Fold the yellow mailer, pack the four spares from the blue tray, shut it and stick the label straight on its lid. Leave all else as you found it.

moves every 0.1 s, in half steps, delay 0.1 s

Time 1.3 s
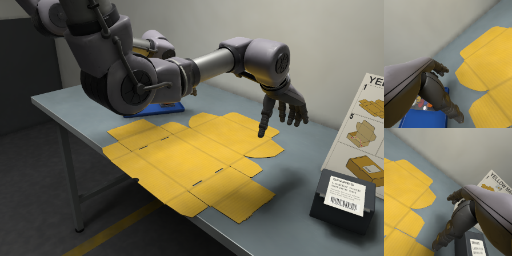C528 R556590429500600500571500570096t515488623i526605624m505606625r484606622l460602603e473540365 L493605511500600500429500430096t515512623i526395624m505394625r484394622l460398603e420530443

hold
Lm500502500
Lm500519499r501511501l500502501
Lm500544485r504542494l505524507
Lm500555462r505563467l511553495
Li500501500m500542456r503551447l512561467
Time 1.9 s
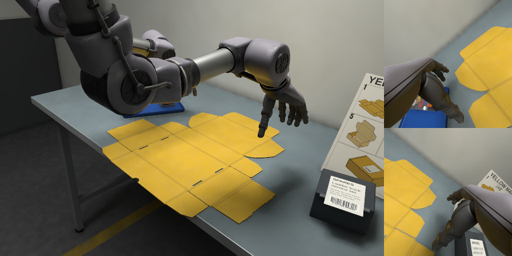C528 R556590429500600500571500570096t515488623i526605624m505606625r484606622l460602603e473540365 L493605511500600500429500430080t515512623i526395624m505438610r488437614l466425610e420530443

Lm500518468r501523457l507539453
Lr500504479l502511465
Li500499500m500501494r500501493l499498485
Lm500500496r500500495l500499494
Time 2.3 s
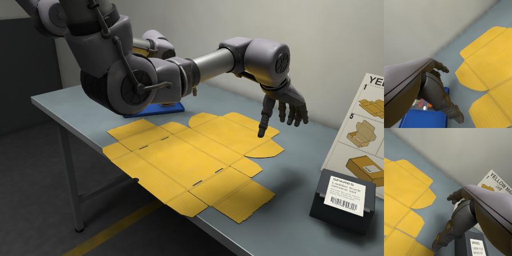C528 R556590429500600500571500570096t515488623i526605624m505606625r484606622l460602603e473540365 L493605511500600500429500430071t515512623i526395624m505456577r489461570l473463563e420530443

Rm500498500
Rm500481499r501490501l500498501 Lr500499498
Rm500456485r504458494l505476507
Rm500445462r505437467l511447495
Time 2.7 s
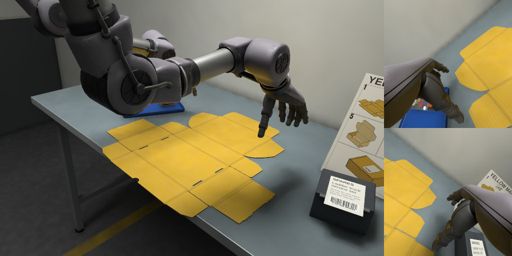C528 R556590429500600500571500570092t515488623i526605624m505584623r485591623l462596606e473540365 L493605511500600500429500430072t515512623i526395625m505456575r489460566l473463560e420530443

Ri500499500m500458456r504449447l512439467
Rm500482468r501477457l507461453
Rr500496479l502489465
Ri500501500m500499494r500499493l499502485
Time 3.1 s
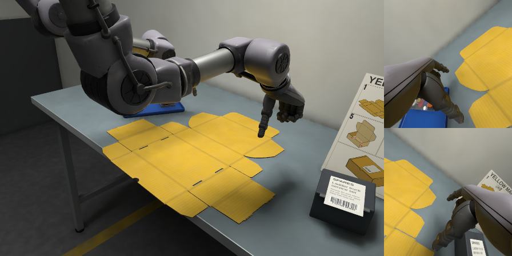C528 R556590429500600500571500570071t515488623i526604625m505544578r489540572l473536566e473540365 L493605511500600500429500430072t515512623i526395625m505456575r489460566l473463560e420530443

Ri500499501m500500496r500500495l500501494 Li500501500
R500492512504492498500t500503501i499492501 L500488508502508496500t500497501i500504501
R500482530510480496500t500507501i499488501 L498472518504518490500t500493501i499507501
R502468554516466494500t500510501i499488500r500500499 L496448534506532484500t500490501i499509501
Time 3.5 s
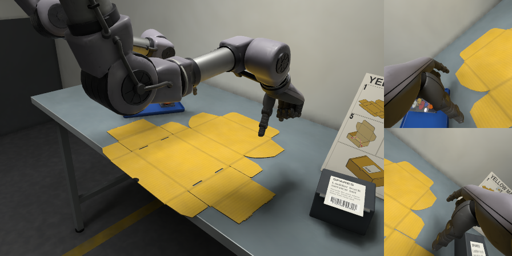C528 R556588432501600503566497575064t515491624i525597626m505544575r489540567l473537560e474540365 L493602513503600501424504435066t515509624i525399625m505456575r489460566l473463560e418531443

R502456576522454492500t500511501i499491497 L494428548506548478500t500489500i499510500
R502446590528444490500t500510498i500496499 L496414558508558472500t500490498i499510497
R502446592530442490500t500505500i500498498 L498410560510558470500t500494501i500505501m500500499
R504448588530442490500t500504498i500499499 L498412556510558470500t501478499i499520499m500500497r500500497l500500498
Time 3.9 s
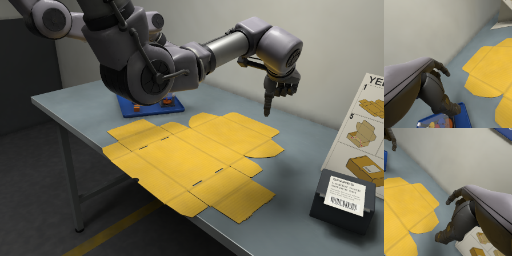C528 R556578450504597522533478592048t515503624i524588624m505544575r489540566l473537560e483536370 L493585524522597503408522468048t515497624i524411625m505456574r489460566l473463560e409532455

R506448590528444492500t500504501i500496500m500500499 L498412558508558472500t500495500i500504500m500501500r500500499l500499500
R506452582526450492500t500509500i499492500m500500497r500501498l500501498 L496420554506552474500t500486498i499513497m500500498r500500498l500499498
R506462562522460494500t500500498i500500499m500499500r500501500l500501500 L498436544506540478500t501484497i499515496m500500497r500500497l500500497
R502478534514476496500i500503499m500500501 L498464522502524486500i499516497m500500497l500500497
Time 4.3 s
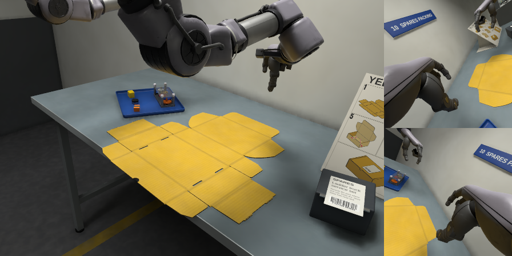C528 R557568468498592540497460591038t515510624i524582623m505544573r489541565l473538559e497526379 L493569535540592498409540505023t516480623i523427623m505456572r489460564l473462557e406524475

Rt500496498r500499501l500500501 L498486508t499512500i501488500m500500502r500500502l500500502
R498500502500498500500 L498498502498502500500t499512502i501488501m500500501r500500502l500500501
Lt500504501i501497500m500500498r500499499l500499499
Lr500500497l500500498
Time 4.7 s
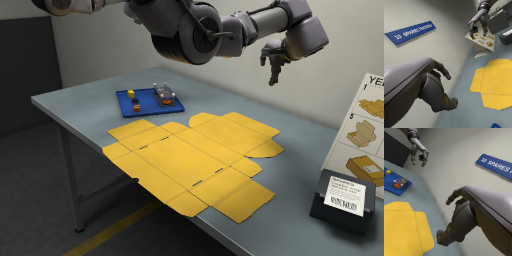C528 R557567470497591542493458590045t515506622i524587623m505544574r489540566l473538560e498524380 L493567536542591496410542509029t515484624i523423623m505456571r489460564l473462557e406521477

L500502500500500500500t500496500i500504500m500500497r500500497l500500498
Lt500501500i500499500m500500497r500500497l500500498 B499499500
L500500500m500500497l500500498 B492495500
Lm500500497r500499497l500499498 B479489500
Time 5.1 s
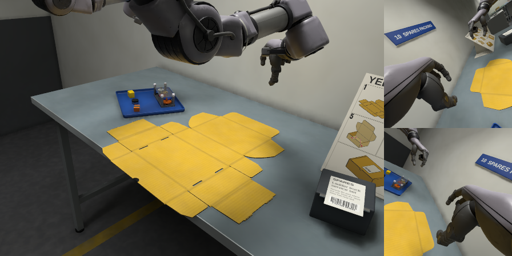C528 R557566469497591542493458590045t515506622i524587623m505544574r489540566l473538560e498524379 L493566535542591496410542509024t516481623i523427623m505456567r489459560l473462555e406521476

Li500499500m500500497r500499497l500499498 B466481500
L496506492t500501500l500499498 B457475501
Li500499500m500499498r500499498l500499498 B452473501
Lr500499499l500499498 B451473500
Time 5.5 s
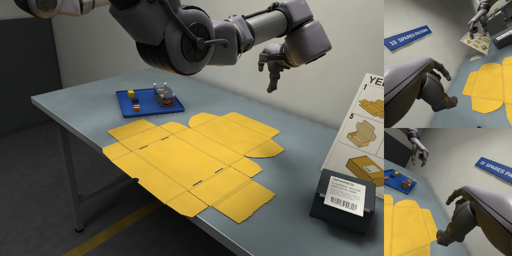C528 R551567450497591542493458590045t515506622i524587623m505544574r489540566l473538560e493524360 L487567516542591496410542508025t516482623i523426623m505456564r488458557l472461552e400521457

Lt500501500m500499499r500499499 B456476500
Li500499500 B465480501
B477487501
B491495500
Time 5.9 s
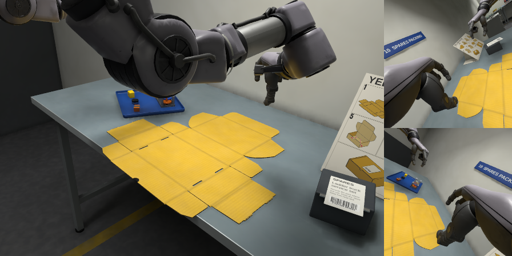C528 R546567432497591542493458591045t515506622i524587623m505544574r489540566l473538560e488524343 L482567498542591496410542508027t516482623i523425623m505455563r488457556l472460551e395522440

hold
Lt500501500
hold
hold
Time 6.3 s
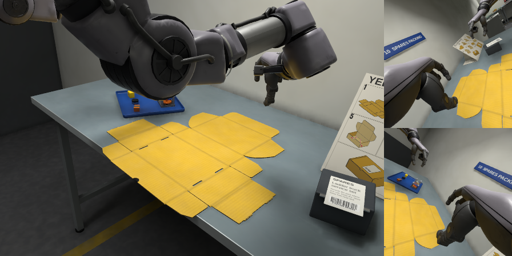C528 R546567432497591542493458590045t515506622i524587623m505544574r489540566l473538560e488524343 L482567499542591496410542508028t516483623i523424623m505455563r488457556l472460551e395521440

hold
hold
R500502500 L500502500
R500512500e500512500 L500512500e500512500
R500524500e500524500 L500524500i500499500e500526500
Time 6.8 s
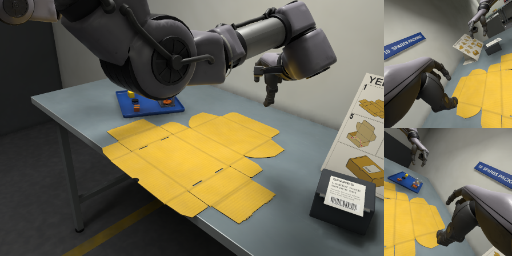C528 R546568432497591542493458590045t515506622i524587623m505544574r489540566l473538560e488525343 L482568499542591496410542508028t516483623i523424623m505455563r488457556l472460551e395522440

R500536500e500536500 L500536498e500538500
R500544500e500542500 L500544500e500542500
R500552500e500544500 L500552500e502542502
R500552500e500542500 L500552500e502542502
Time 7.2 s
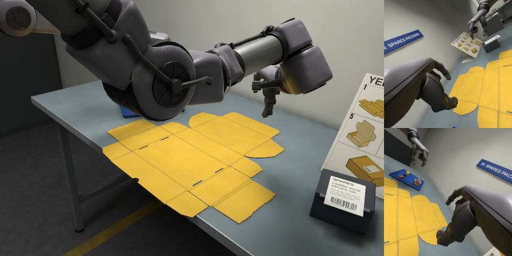C528 R546577432497591542493458590045t515506622i524587623m505544574r489540566l473538560e488533343 L482577498542591496410542508028t516483623i523424623m505455563r488457556l472460551e395531440

R500546500e500542500 L500546500e500542500
R500540500e500542500 L500542500e500542500
R500540500e500542500 L500540500e500540500
R500544500e500542500 L500544500t500511498i501489500m500501508r500502507l501502506e500542500
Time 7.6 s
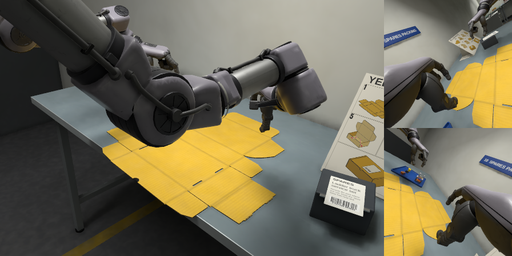C528 R546587432497591542493458590045t515506622i524587623m505544574r489540566l473538560e488542343 L482587498542591496410542508029t516483623i523424623m505455563r488457556l472460551e395540440

R500544500e500542500 L500542500e500542500
R500538500e500542500 L500538500r500501506e500542500
R500540500e500542500 L500540500m500500505r500501505l500501504e500542500
R500540500e500542500 L500540500e500542500
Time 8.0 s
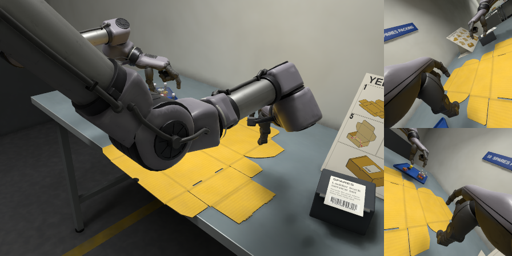C528 R546596432497591542493458590045t515506622i524587623m505544574r489540566l473538560e488551343 L482596498542591496410542508044t515494621i524413623m505456572r489459563l473462557e395549440

R500542500e500544500 L500542500e500542500
R500542500e500542500 L500542500r500500501e500542500
R500542500e500542500 L500542500e500542500
R500538500e500542500 L500538500e500542500
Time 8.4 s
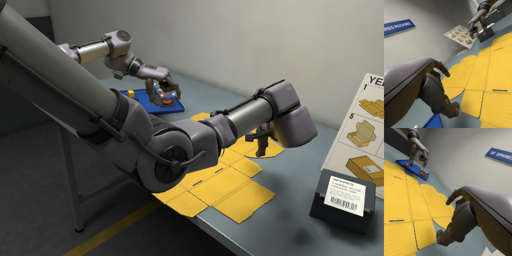C528 R546605432497591542493458590045t515506622i524587623m505544574r489540566l473538560e488560343 L482605498542591496410542508044t515494621i524413623m505456574r489460566l473463559e395558440

R500530500e498544498 L500532500e498544498
R500520500e498534498 L500520500e498534498
hold
hold
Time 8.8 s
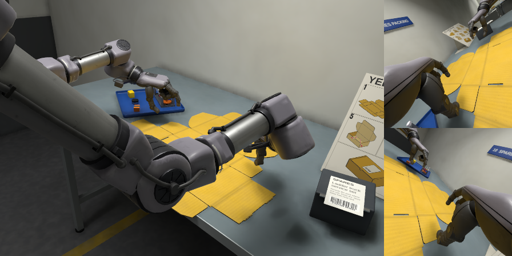C528 R546610432497591542493458590045t515506622i524587623m505544574r489540566l473538560e487567343 L482610498542591496410542508044t515494621i524413623m505456574r489460566l473463559e395565440

hold
hold
hold
R502526498 L502526498
